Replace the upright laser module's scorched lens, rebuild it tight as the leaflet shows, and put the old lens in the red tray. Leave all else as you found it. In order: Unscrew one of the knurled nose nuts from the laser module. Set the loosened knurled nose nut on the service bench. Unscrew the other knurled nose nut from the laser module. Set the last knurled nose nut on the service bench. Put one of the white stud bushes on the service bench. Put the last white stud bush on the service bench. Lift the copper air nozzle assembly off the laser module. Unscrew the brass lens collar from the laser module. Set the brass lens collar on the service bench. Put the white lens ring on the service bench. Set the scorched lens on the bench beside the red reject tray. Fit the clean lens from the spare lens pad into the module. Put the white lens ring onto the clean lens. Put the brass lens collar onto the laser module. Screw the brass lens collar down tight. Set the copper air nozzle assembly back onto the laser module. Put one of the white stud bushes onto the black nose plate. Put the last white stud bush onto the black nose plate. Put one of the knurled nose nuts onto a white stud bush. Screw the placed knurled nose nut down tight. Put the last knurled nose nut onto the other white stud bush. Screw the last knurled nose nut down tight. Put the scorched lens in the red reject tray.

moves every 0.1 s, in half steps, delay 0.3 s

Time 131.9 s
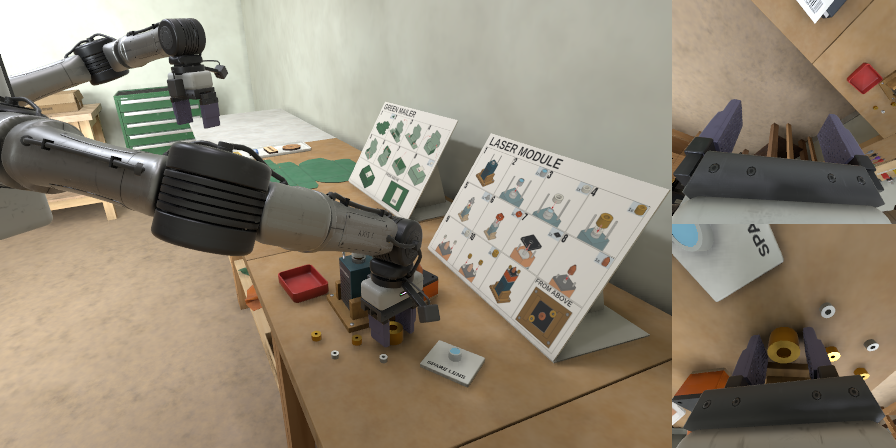C523 R520615406500600500419500441046e470532354 L421540502500600500578500437094e353504546

R482372532498478500500
R474380549498470502500
R466396561500462502500
R461428568500456500500
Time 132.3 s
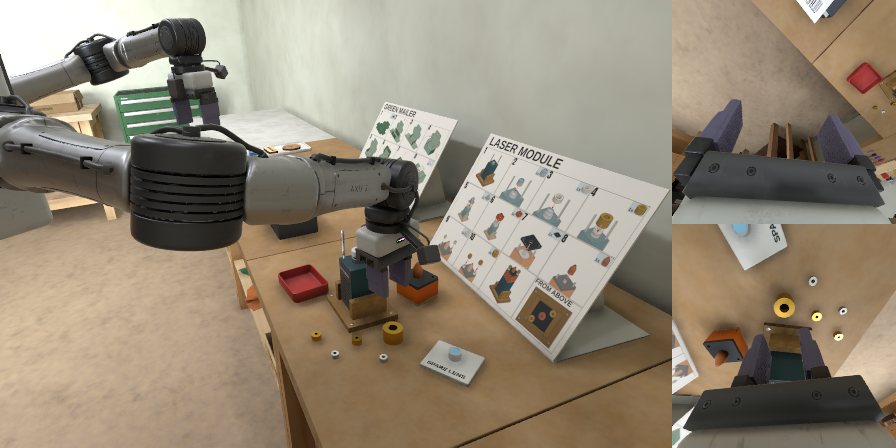C523 R519591409501600500423501436037e467527348 L421540501500600500578500437094e353504546

R462464570500454500500
R468514558500462502500
R476552542500474502500
R486566521500486500500
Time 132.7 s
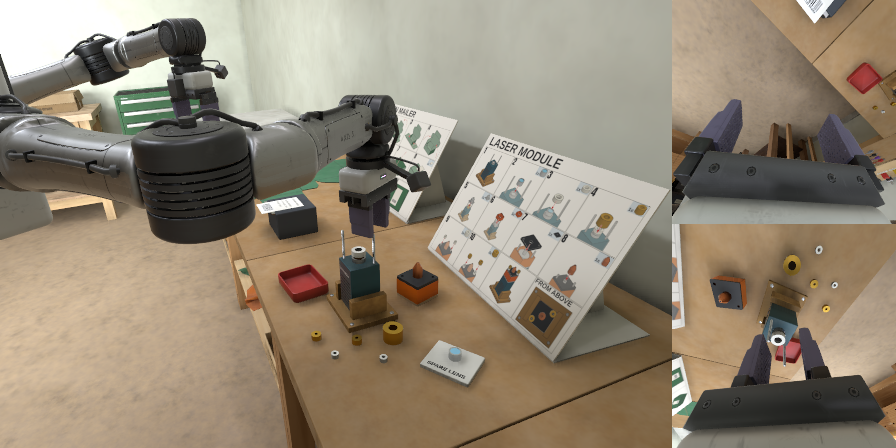C523 R513573419500600500441500419037e468526350 L421540501500600500578500437094e353504546

R494558510500494500500
R500534502
hold
R500500500
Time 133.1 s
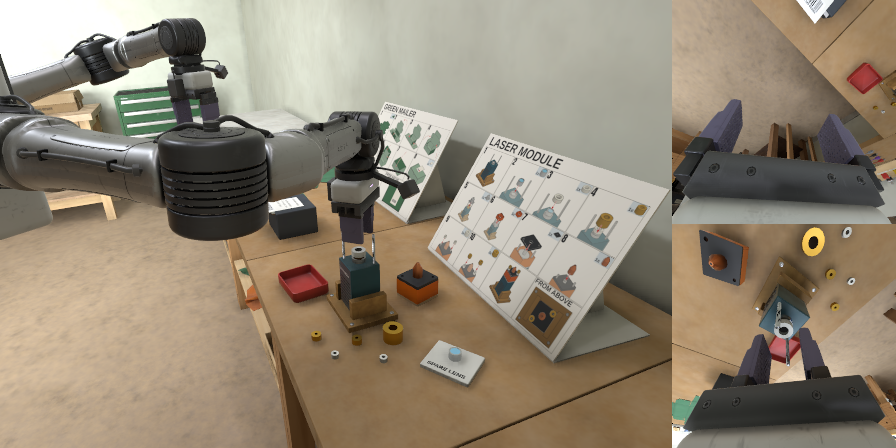C523 R507582429500600500459500409037e471528356 L421540502500600500578500437094e353504545

hold
hold
R500510500
R500518500
R500520500
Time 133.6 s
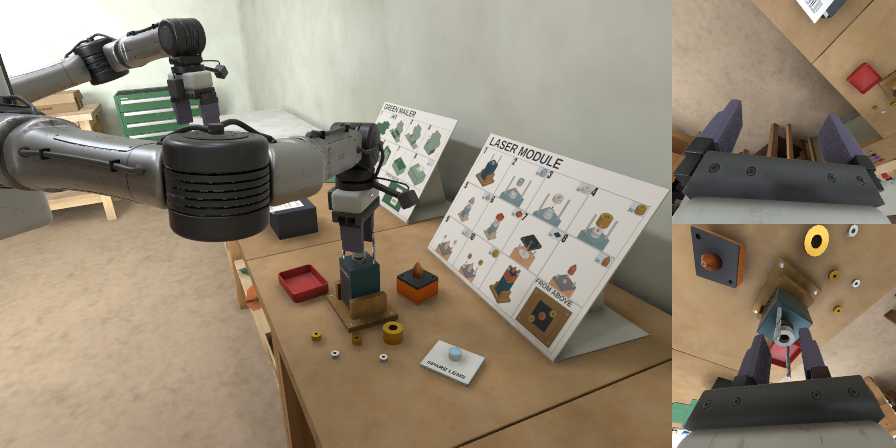C523 R507585429500600500459500409037e472529356 L421540501500600500578500437094e353504546

R500516500500500500483
R500510500
hold
hold
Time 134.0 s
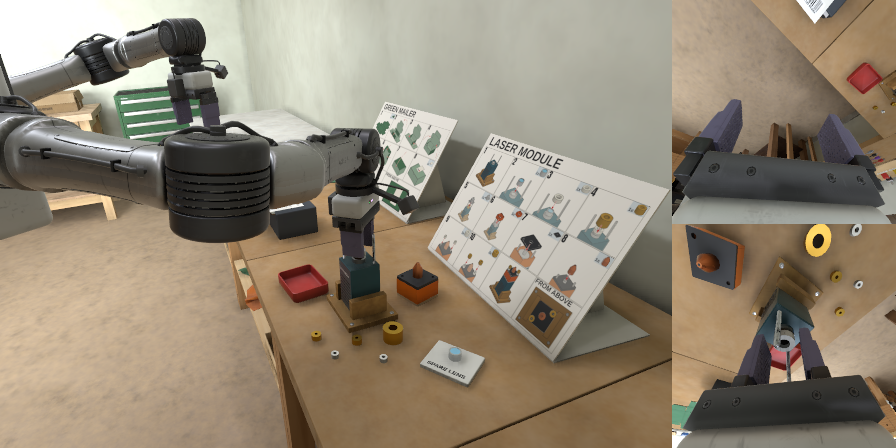C523 R507588429500600500459500409037e472529356 L421540502500600500578500437094e353504546

hold
hold
hold
hold
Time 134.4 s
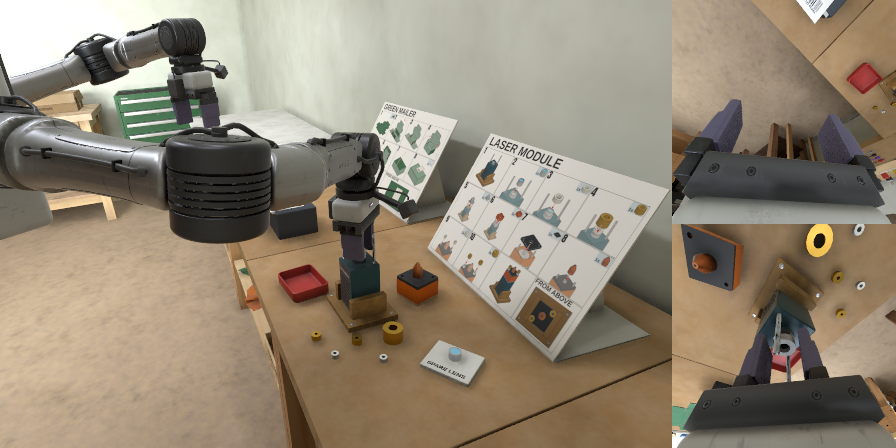C523 R507589429500600500459500409030e472530357 L421540502500600500578500437094e353504546

R500500500500500500492
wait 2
R500474500
R503448497
R517428492
R531428483
R551456473e502488498
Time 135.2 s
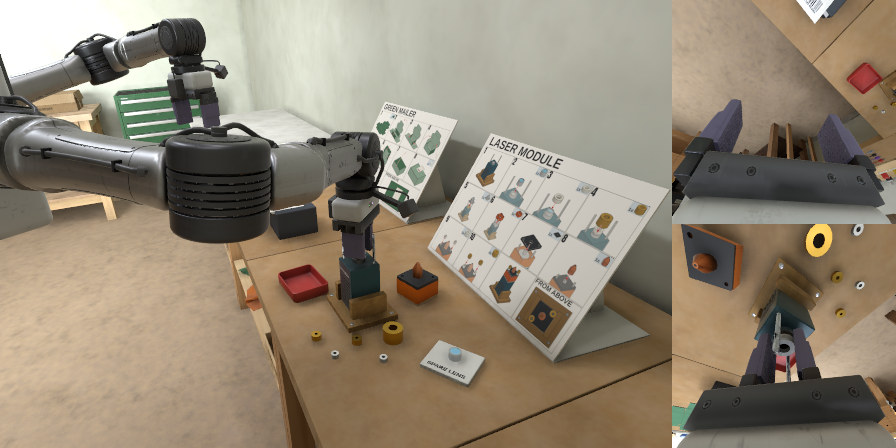C523 R507587429500600500459500409025e472529356 L421540502500600500578500437094e353504546

R568498463e504492501
R577550459
R577588459
R564616466
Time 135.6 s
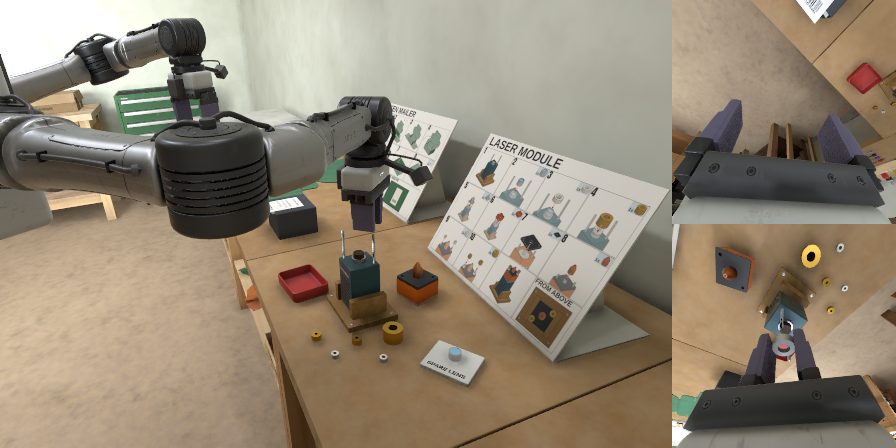C523 R514574426500600500459500409025e471527356 L421540502500600500578500437094e353504546

R549626473
R533626483
R520614490
R509590494
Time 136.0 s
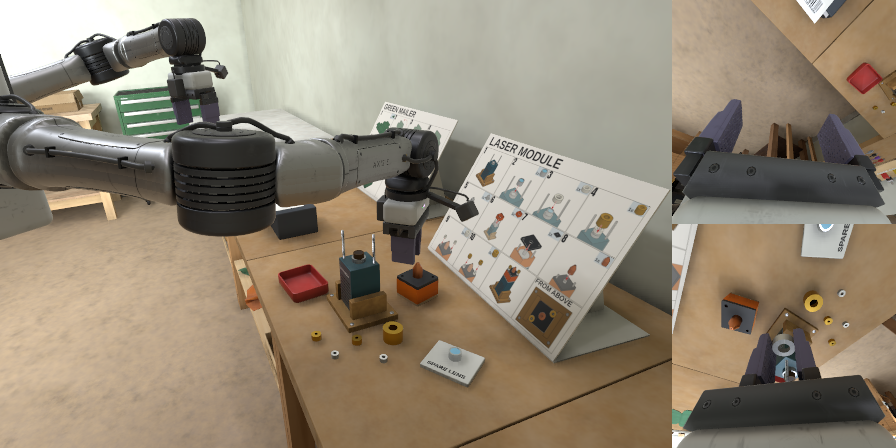C523 R529590417499600500459500409025e473529360 L421540501500600500578500437094e353504546

R502564498
R500540500
R500526500500500500512
hold
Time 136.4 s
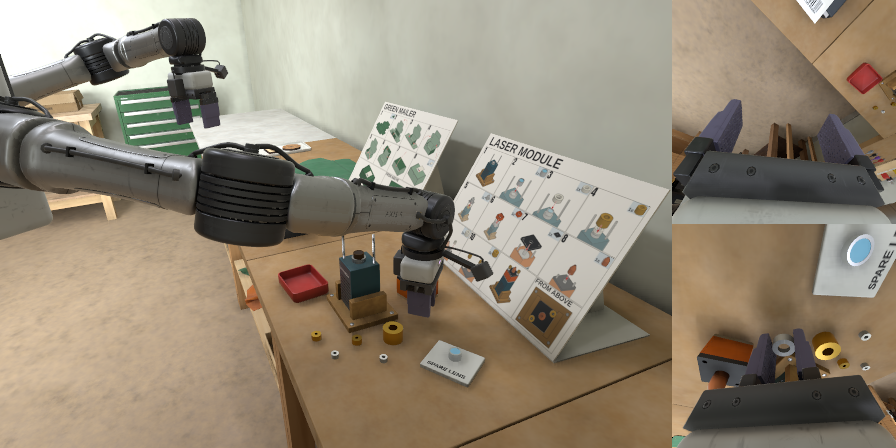C523 R534613415499600500459500409025e475537366 L421540502500600500578500437094e353504546

hold
hold
R500500500
hold
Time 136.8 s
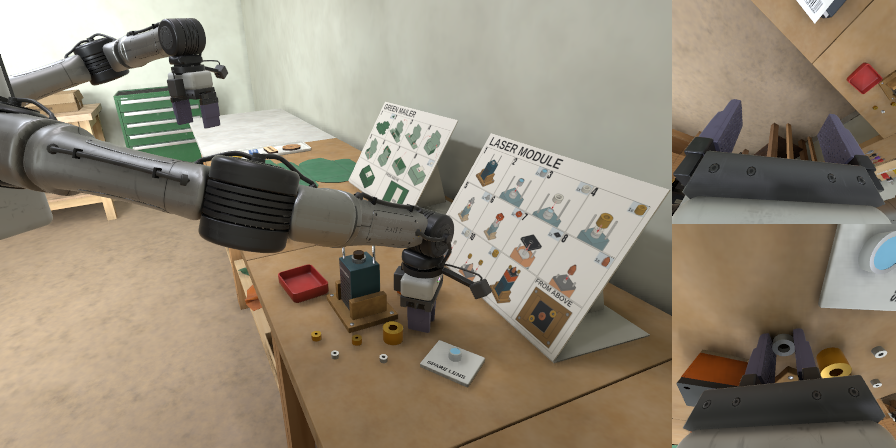C523 R534619414500600500459500409025e476539368 L421540502500600500578500437094e353504546

hold
hold
R500474500
R498444502500500500495
R493410504e494460471
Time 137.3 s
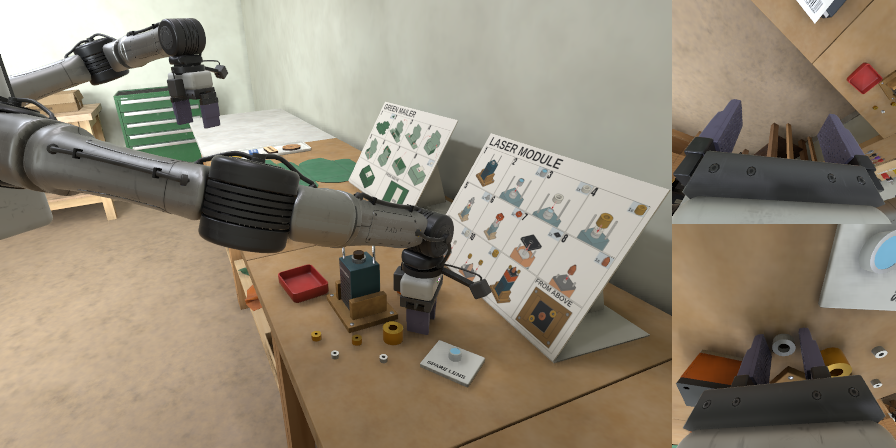C523 R534619414500600500459500409037e476539368 L421540502500600500578500437094e353504546

R483388508
R471374517
R456374524
R438382534
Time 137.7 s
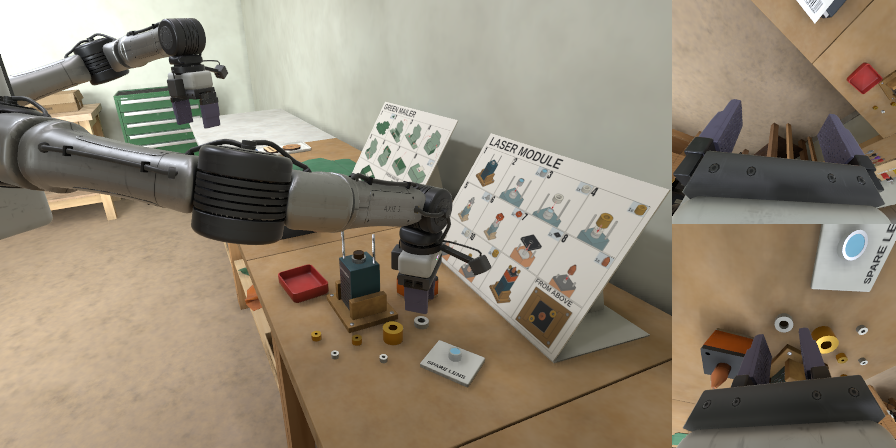C523 R533605415500600500459500409035e475535365 L421540502500600500578500437094e353504546

R426398538
R421430542
R425470541
R442518533
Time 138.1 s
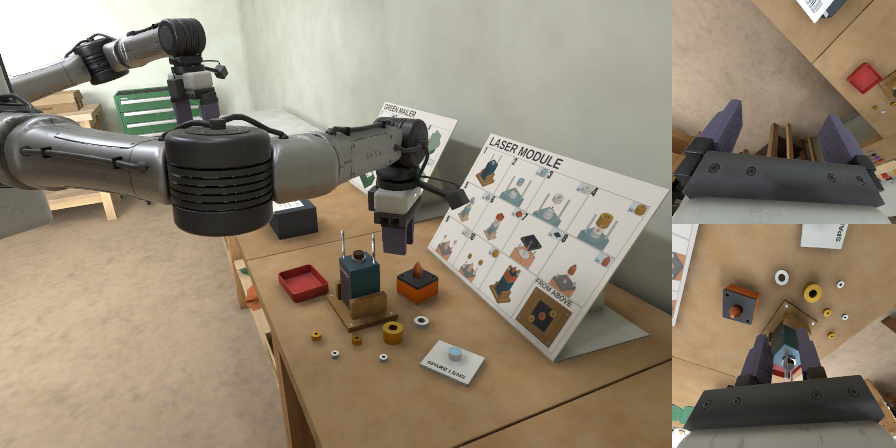C523 R523580421500600500459500409032e472528357 L421540501500600500578500437094e353504546

R461556521
R480566510
R493558504
R500534500
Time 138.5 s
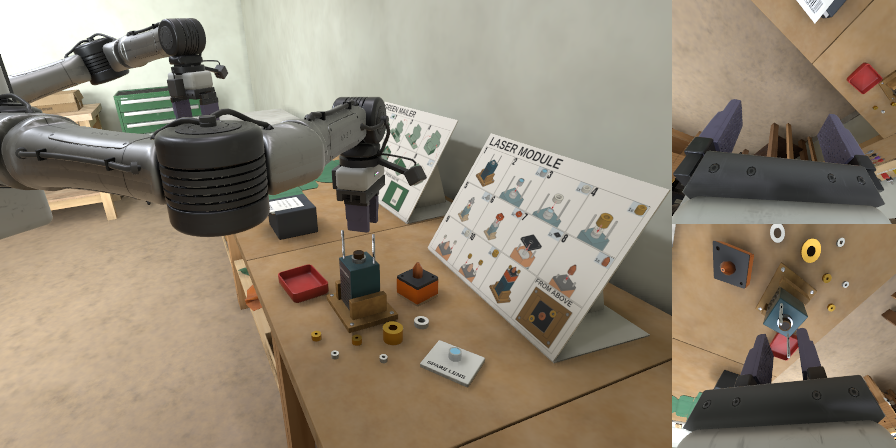C523 R509576428500600500459500409032e471527356 L421540502500600500578500437094e353504546

hold
hold
hold
R500508500
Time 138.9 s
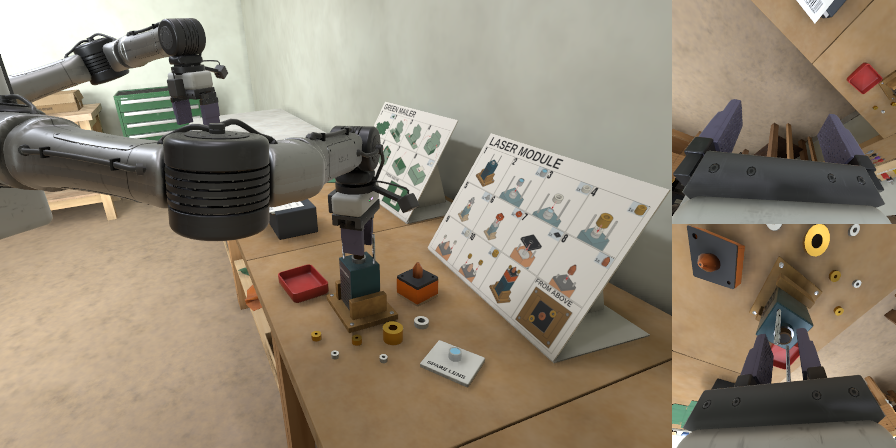C523 R507586429500600500459500409032e472529356 L421540502500600500578500437094e353504546

R500518500
R500522500
R500516500500500498482
R500508500
R500502500500500500500
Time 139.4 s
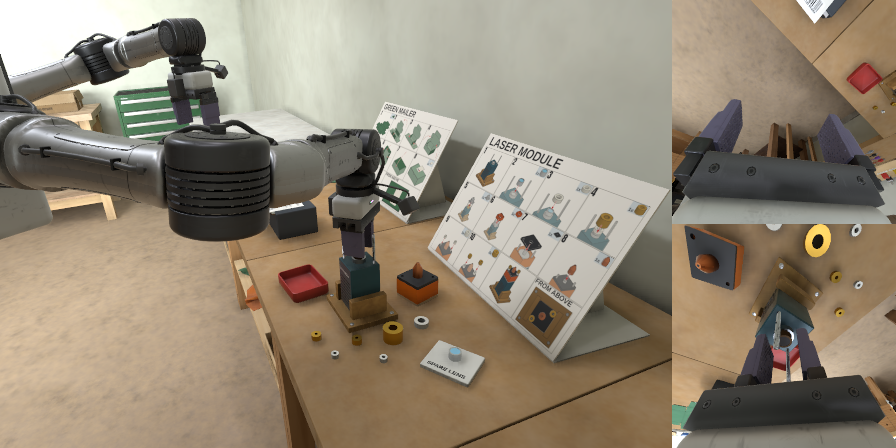C523 R508587429500600500459500409032e472529357 L421540501500600500578500437094e353504546

hold
R500500500
hold
R500500500500500500493
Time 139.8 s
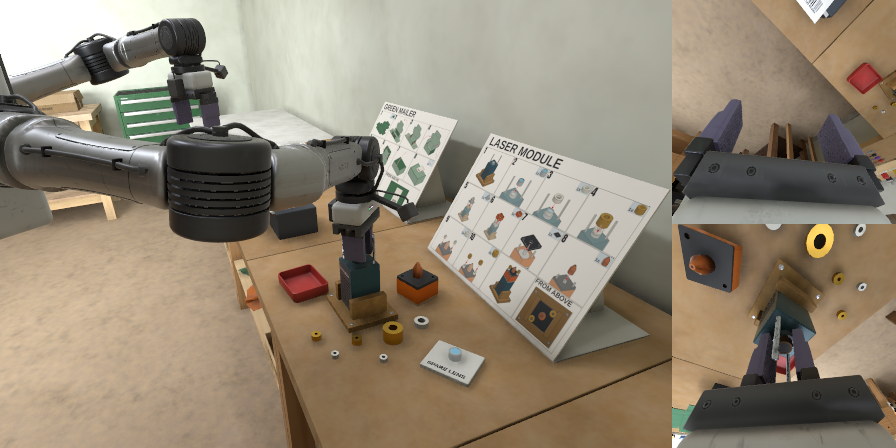C523 R507590429500600500459500409019e472529357 L421540502500600500578500437094e353504546

hold
R500500500500500500504
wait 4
R500478500
R498454502
R496432509500496500500
R492428520500490500500
R484448540500482500500e513490524
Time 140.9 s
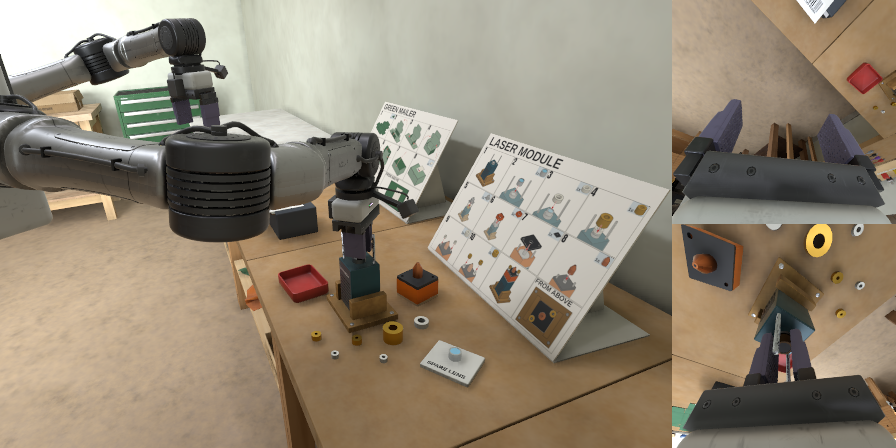C523 R507587429500600500459500409019e472529357 L421540502500600500578500437094e353504546

R478480560500474500500e521494540
R471520574500468500500
R466552581500466500500
R466576579500466500500
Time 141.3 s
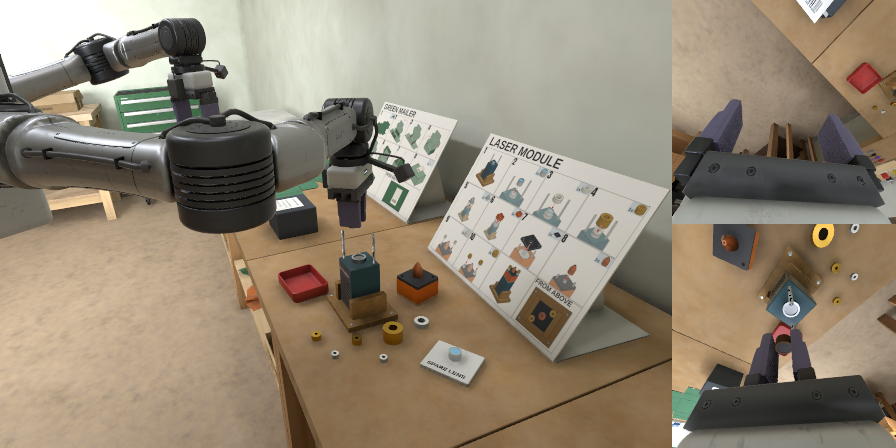C523 R505575435500600500468500405019e473527358 L421540501500600500578500437094e353504546

R469590576500468500500
R474600567500472500500
R475604556502474500500
R482598541502480500500
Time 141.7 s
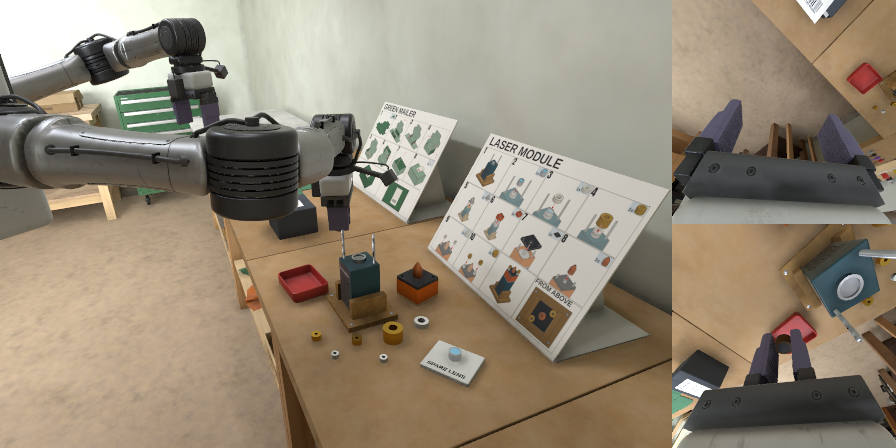C523 R498587451500600500492500400019e478530371 L421540502500600500578500437094e353504545

R489586527500488500500
R495566513500494500500
R499548504
R500530500
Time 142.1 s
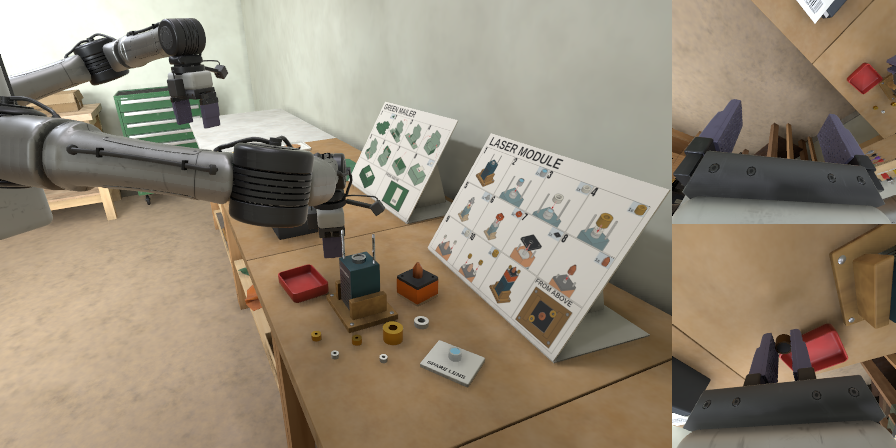C523 R494606462500600500508500400019e480539384 L421540502500600500578500437094e353504545

R500520500500500500513e501498506
R500510500e501496504
hold
hold
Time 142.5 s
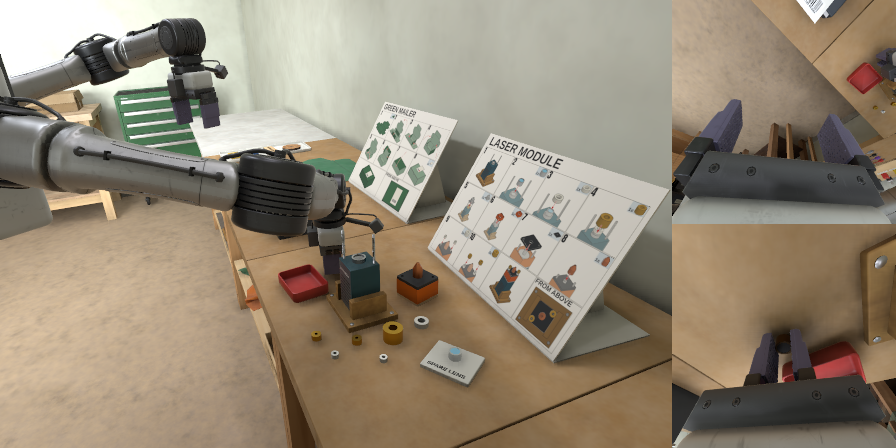C523 R494617464500600500511500401019e479544388 L421540501500600500578500437094e353504545

hold
hold
hold
hold
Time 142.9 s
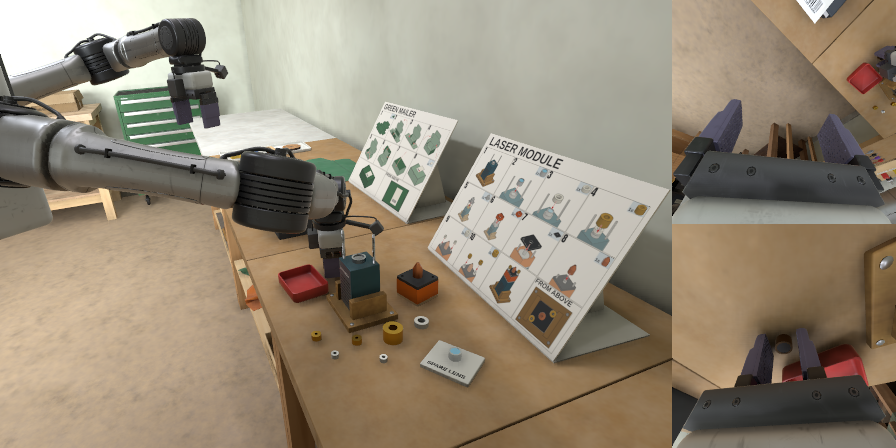C523 R494618463500600500511500401032e480543388 L421540501500600500578500437094e353504546

R502478500
R508452498500502500500
R530426489500504500500
R555416478500508500500
R580422462500514500500
R593434449500516500500
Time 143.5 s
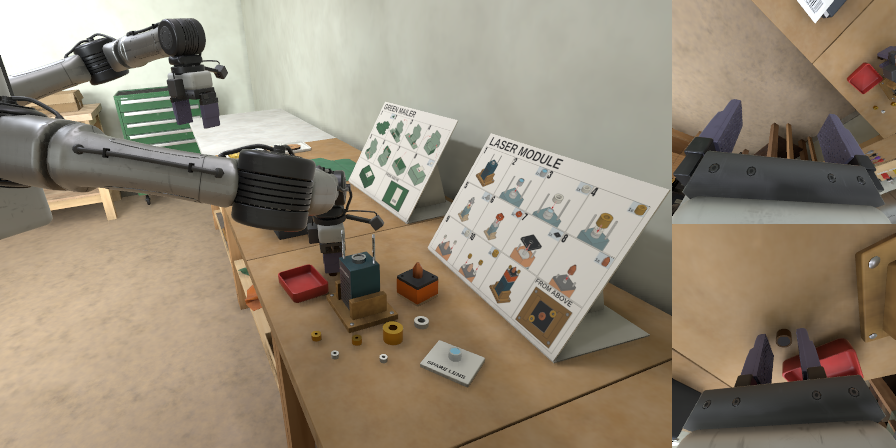C523 R494613463500600500510500401032e480541387 L421540502500600500578500437094e353504546

R596450434500518500500
R594460424500520500500
R590472415500520500500
R584480406500522500500e493484467
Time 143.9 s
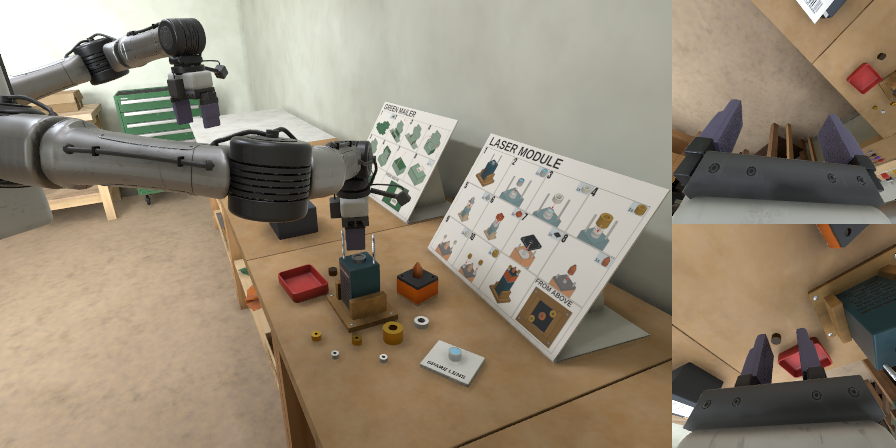C523 R509597456500600500502500400032e480535381 L421540502500600500578500437094e353504546

R576492398500522500500e493486467
R567502392500522498500
R555512386500520498500
R544522382500520500500
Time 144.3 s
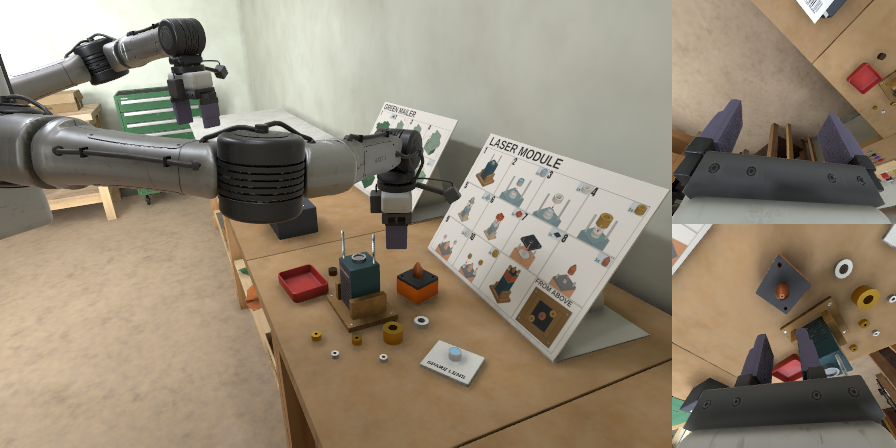C523 R528591438499600500487500401032e478532375 L421540502500600500578500437094e353504546

R534534380500520500500
R524546384500518498500
R511562399498516498500
R503572420498512500500
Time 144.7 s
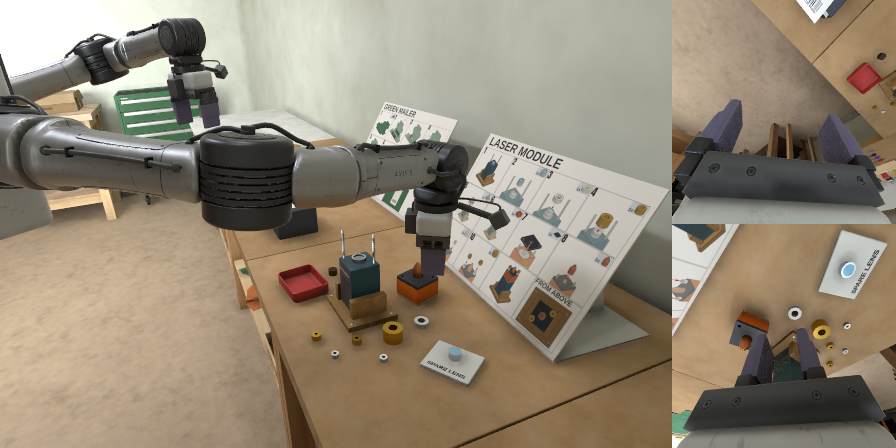C523 R540593415500600501472500404032e476532366 L421540502500600500578500437094e353504546

R500566451500508500500
R499552478
R499530496
R500510500
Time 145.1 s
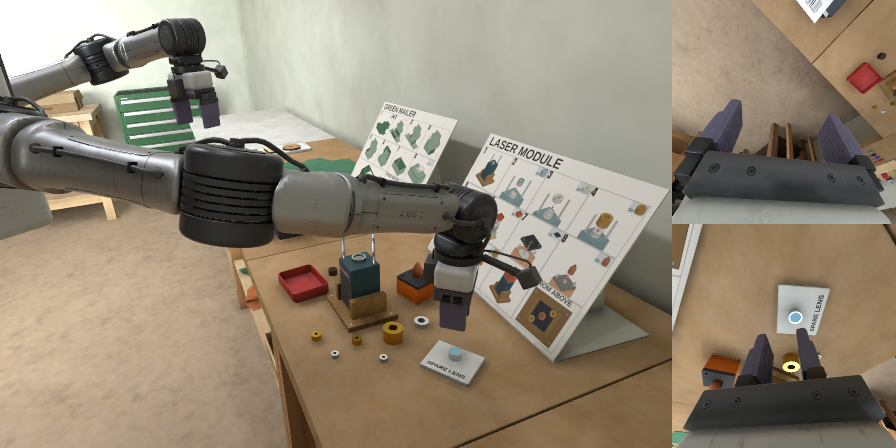C523 R543605393500600500461500408032e473534360 L421540501500600500578500437094e353504546

hold
hold
hold
R500510500
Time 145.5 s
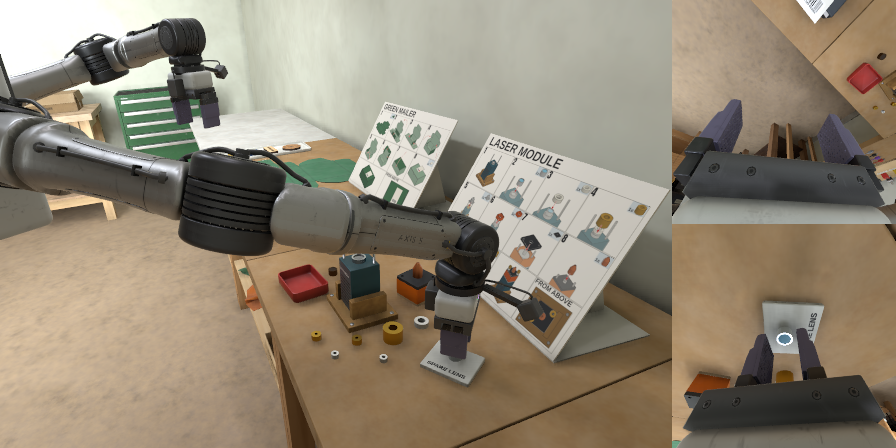C523 R543612390500600500459500409032e473536361 L421540502500600500578500437094e353504546

R500518500
R498522500
R498516500500500500482
R500508500
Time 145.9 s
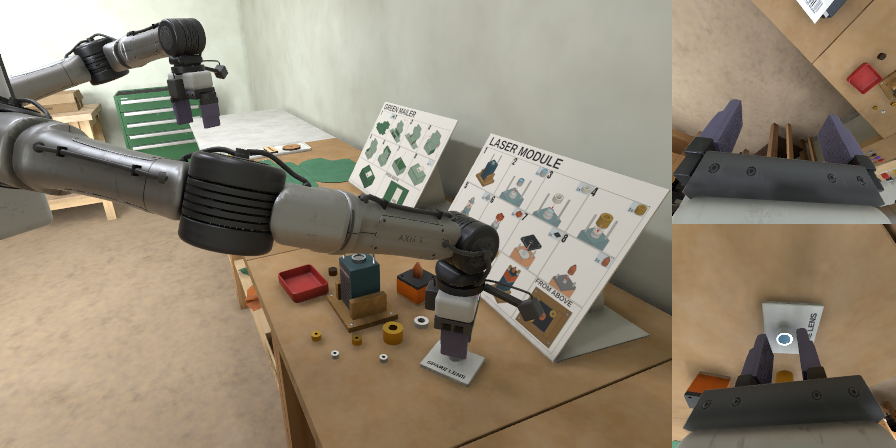C523 R543613390500600500459500409032e473536361 L421540502500600500578500437094e353504546

hold
hold
hold
hold
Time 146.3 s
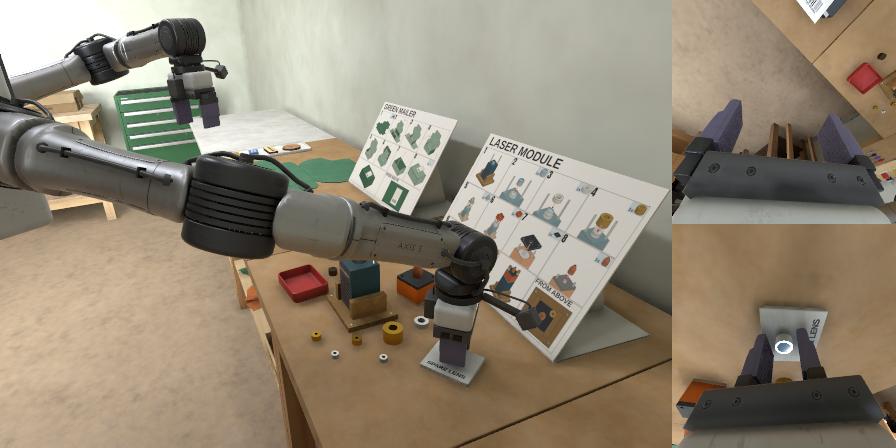C523 R543616390500600500459500409032e473538362 L421540502500600500578500437094e353504546

hold
R500500500500500500493
R500500500500500500504
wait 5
R498476502
R493448508
R480420521
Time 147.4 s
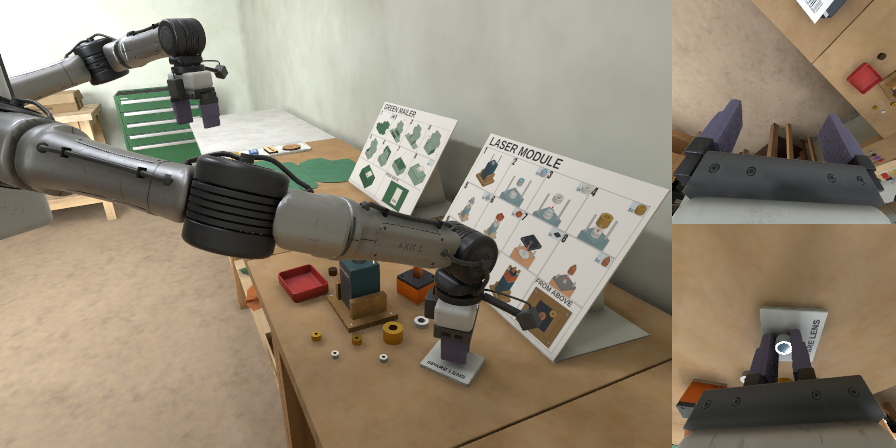C523 R543616390500600500459500409018e473538362 L421540502500600500578500437094e353504546

R463404539
R449396556
R439400566
R430408574
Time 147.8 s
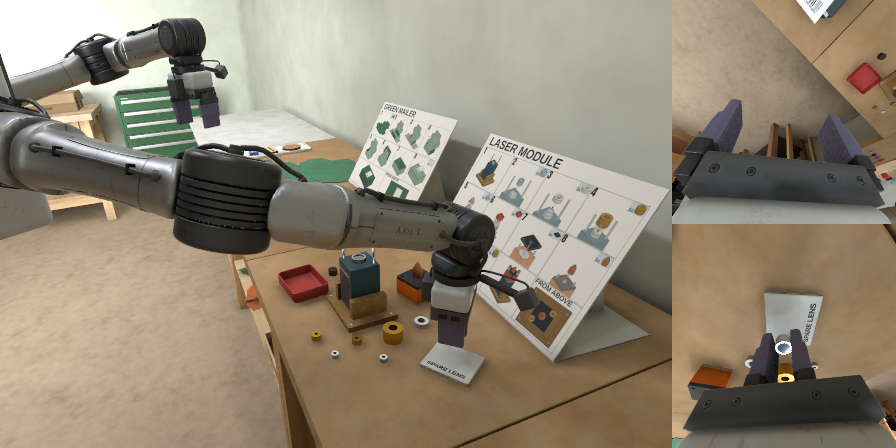C523 R541606392500600500459500409018e472534358 L421540501500600500578500437094e353504546

R425418582
R421430589
R419446589
R425476580
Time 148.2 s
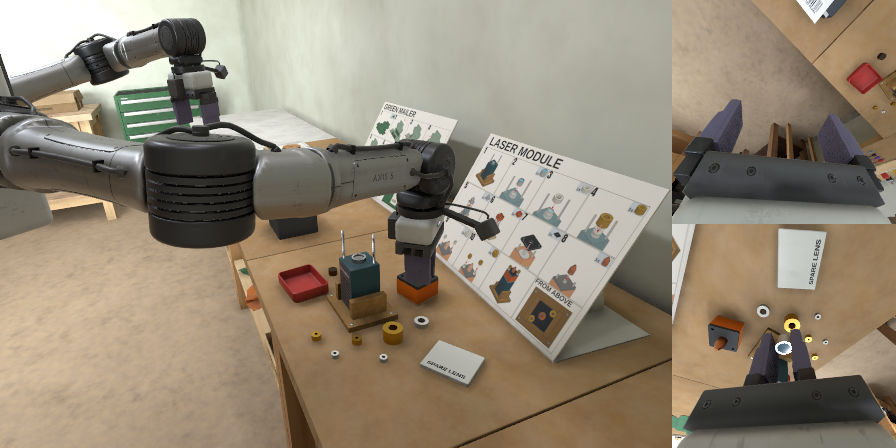C523 R529585405501600500459500409018e469528351 L421540502500600500578500437094e353504546

R439510566e513500522
R460544543
R478564523
R491562508
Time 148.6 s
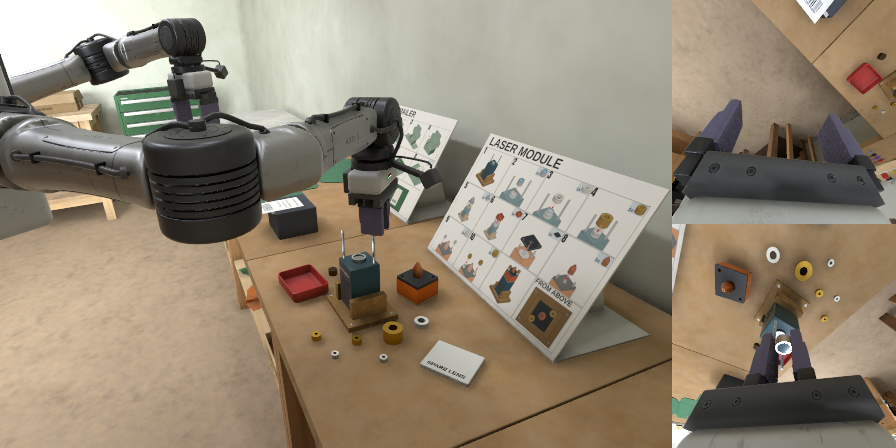C523 R513574423501600500459500409018e470527353 L421540502500600500578500437094e353504546

R497544503
R500522500
R502508500
hold
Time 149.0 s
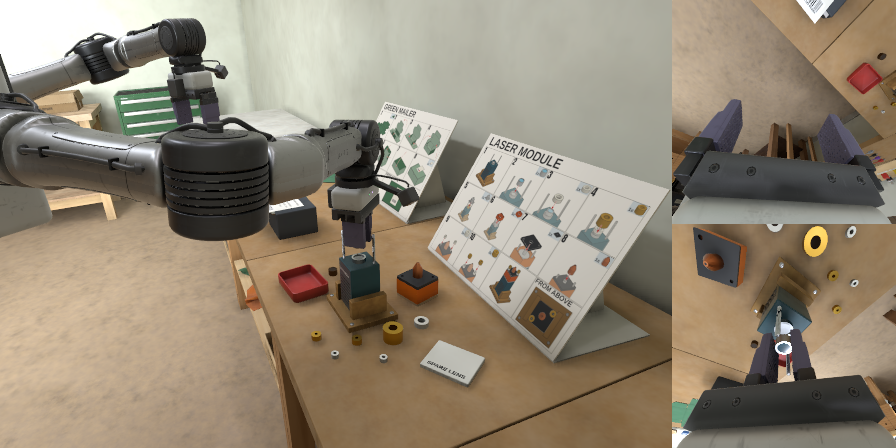C523 R507585429500600500459500409018e471529356 L421540501500600500578500437094e353504546

hold
R500502500
R500504500
R500506500
R500506500
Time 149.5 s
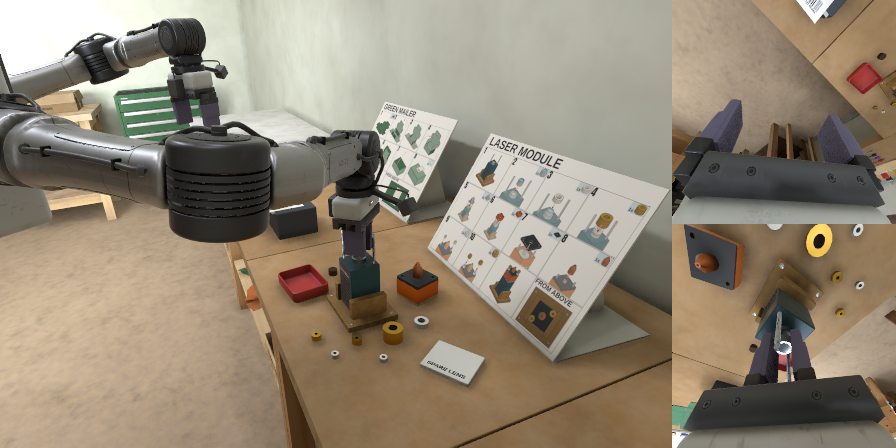C523 R507588429500600500459500409018e472529357 L421540502500600500578500437094e353504546

R500506500
R500506500
hold
R500504500
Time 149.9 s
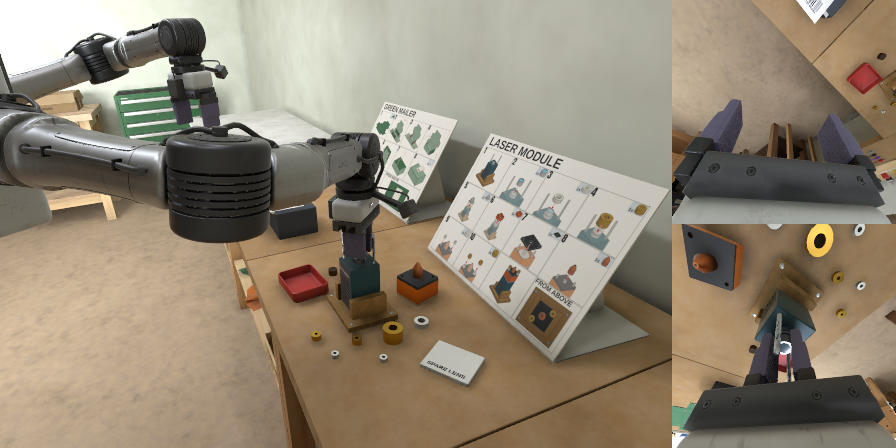C523 R507589429500600500459500409018e472530357 L421540502500600500578500437094e353504546

hold
hold
R500502500
R500502500500500500510
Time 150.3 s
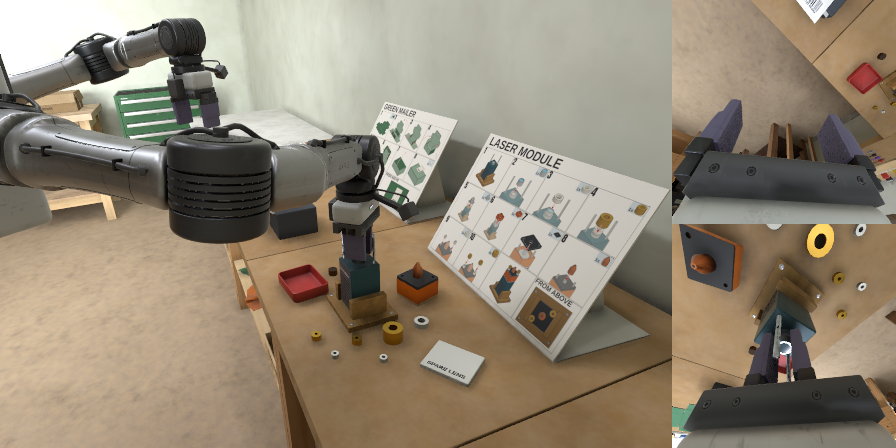C523 R508590429500600500459500409018e472530357 L421540502500600500578500437094e353504546

R500502500500500500509
hold
hold
hold
hold
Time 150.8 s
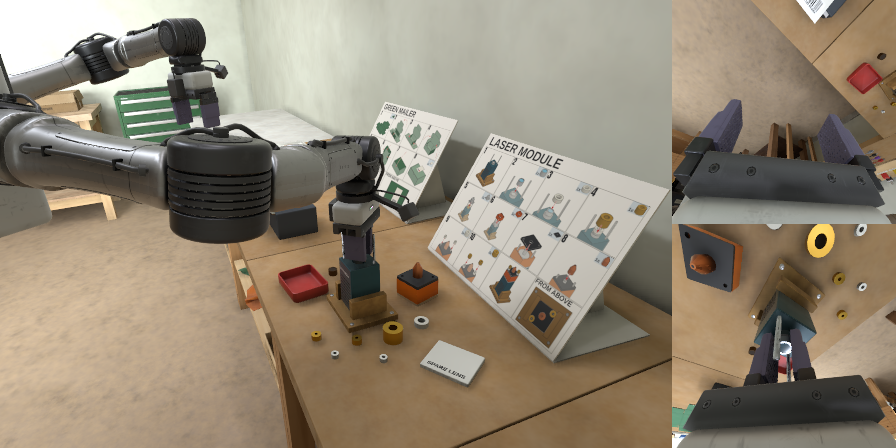C523 R508590429500600500459500409018e472530357 L421540502500600500578500437094e353504546

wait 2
R500474500
R502446500500500500509
R511422496
R522416489
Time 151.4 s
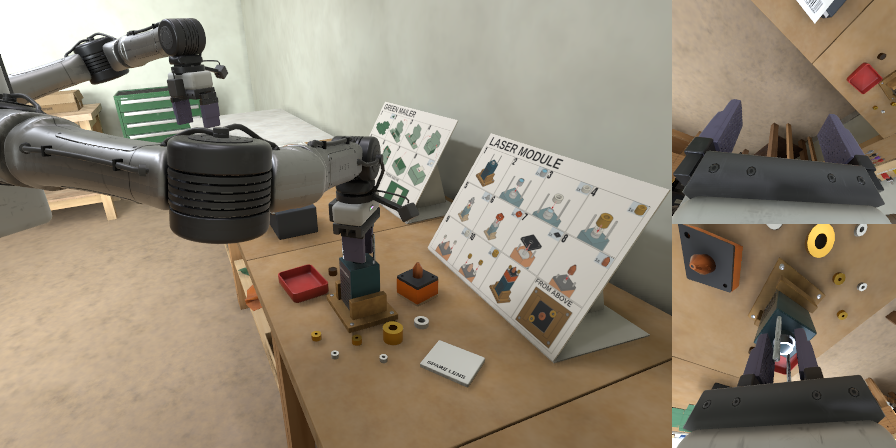C523 R508590429500600500459500409027e472530357 L421540502500600500578500437094e353504546

R540442479
R557484469
R570536463
R575576459
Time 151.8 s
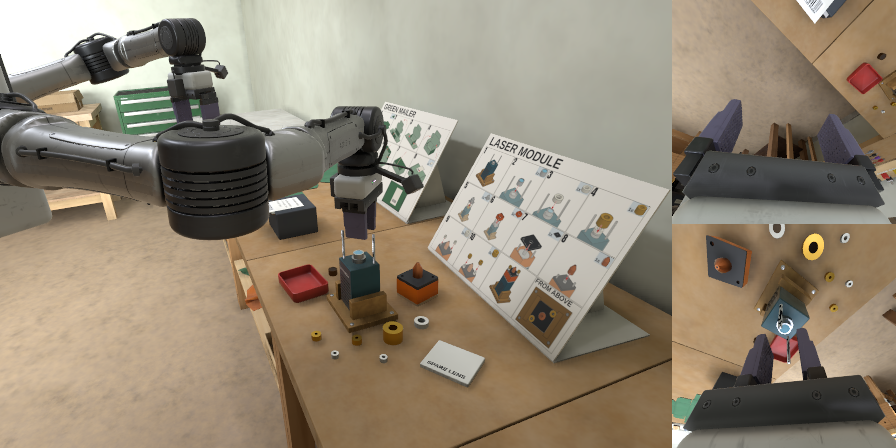C523 R509578428500600500459500409032e471527356 L421540502500600500578500437094e353504546

R570606463e510518520
R558620467e515520530
R544622476
R529618483
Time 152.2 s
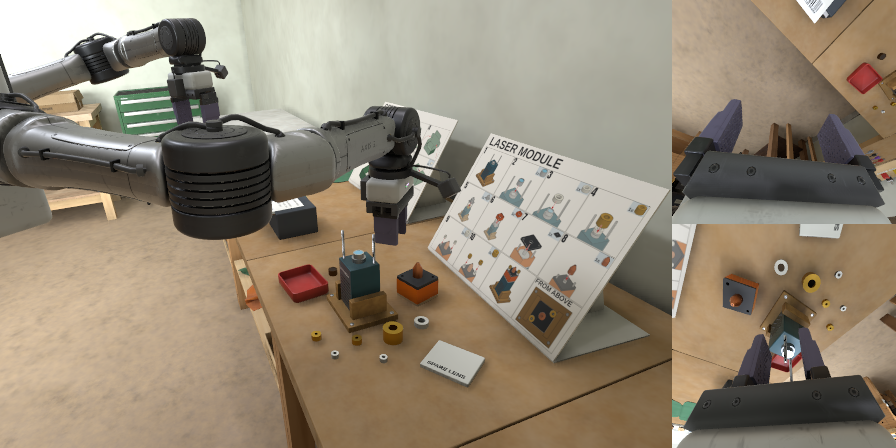C523 R524581420499600500459500409036e472529357 L421540501500600500578500437094e353504546

R514598491
R505568497
R504534499
R502512500
